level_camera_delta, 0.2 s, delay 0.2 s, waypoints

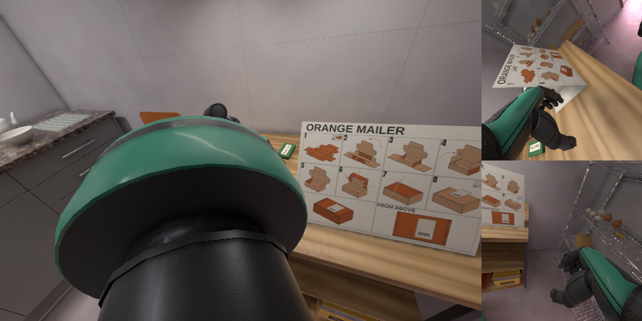R 431 357 -227, -14 93 33, 80 -9 59, 45, tips 15 17 124, 21 77 126, 4 77 125, -12 77 122, -27 80 109. L 10 383 437, 7 99 16, -94 1 35, 74, tips 15 -3 125, 21 -91 126, 4 -92 125, -13 -92 122, -28 -93 108. Base. Head 76 36. Camera 1298, -8 61 79, 99 13 0

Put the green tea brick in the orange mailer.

R499499500500500500501t500500500m500500500l500500500 L520510530500499500504t500502500i500498500m500498500r500498500l500498499 B501499500 E500500
